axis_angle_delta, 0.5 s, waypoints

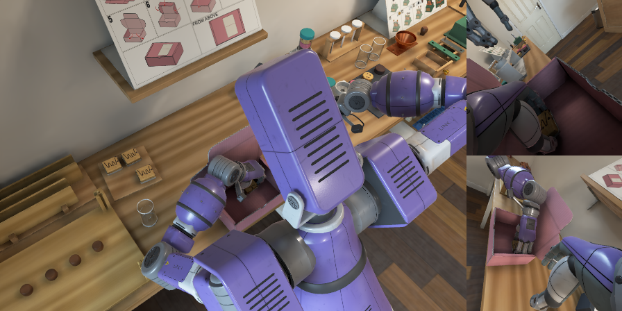R 338 -283 178, 10 -5 -99, 64 77 3, 58, tips 15 10 125, 21 83 126, 4 84 125, -12 84 122. L 375 -111 20, 11 -2 -99, 0 100 -2, 49, tips 15 -14 124, 21 -79 125, 4 -78 125, -13 -78 121. Base. Camera -116 359 1121, 46 -37 -81, -61 -79 2

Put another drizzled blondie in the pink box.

right gripper: 5.8; thumb: 0.0 0.1 0.0; index: 0.0 0.0 0.0; middle: 0.0 0.0 0.0; ring: 0.0 0.0 0.0
left position: 0.0 0.0 1.3; gripper: 5.5; thumb: 0.0 0.2 0.0; index: 0.0 -0.3 0.0; middle: 0.0 -0.3 0.0; ring: 0.0 -0.4 0.0
base: 0.0 0.0 0.0
